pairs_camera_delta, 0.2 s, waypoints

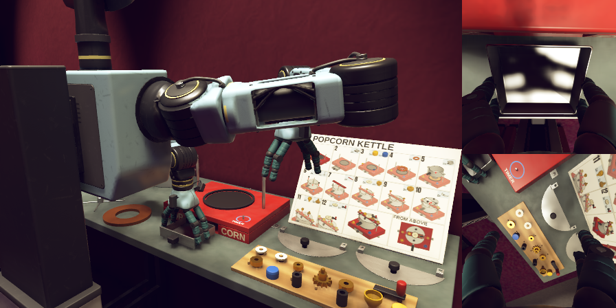R 152 41 842, 1 97 24, 91 -11 40, 112, tips 19 -66 131, 19 66 131, -19 66 131, -19 -66 131. L -133 223 972, 1 97 24, 82 13 -56, 112, tips 19 67 130, 19 -67 129, -19 -68 129, -19 67 130. Base. Camera 1301, -1 -97 -25

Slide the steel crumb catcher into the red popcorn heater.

R: position x=+0 y=+0 z=+0 thumb thumb_x=+0 thumb_y=+0 thumb_z=+0 index index_x=+0 index_y=+0 index_z=+0 middle middle_x=+0 middle_y=+0 middle_z=+0 | L: position x=-1 y=+2 z=+1 rotation rx=+0.1 ry=+0.1 rz=-0.4 grip=-8 thumb thumb_x=+0 thumb_y=-7 thumb_z=+3 index index_x=+0 index_y=+12 index_z=+5 middle middle_x=+0 middle_y=+10 middle_z=+4 ring ring_x=+0 ring_y=-10 ring_z=+3 | base forward=+0 left=+0 turn_left=+0.0
